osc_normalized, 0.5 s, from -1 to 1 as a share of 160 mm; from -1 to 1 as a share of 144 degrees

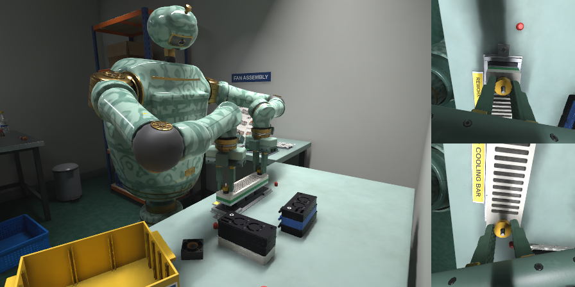R 339 -69 887, -1 0 -100, 98 17 -1, 25. L 371 134 887, 1 -1 -100, 95 -32 1, 23. Base. Camera 671 -682 1179, -50 84 -22, 86 51 -1

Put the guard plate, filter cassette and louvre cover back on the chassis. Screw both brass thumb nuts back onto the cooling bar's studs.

[-0.004, 0.002, -0.001, 0.002, -0.001, 0.000, 0.33, 0.000, 0.000, 0.000, 0.000, 0.000, 0.000, 0.32, 0.000, 0.000, 0.000]
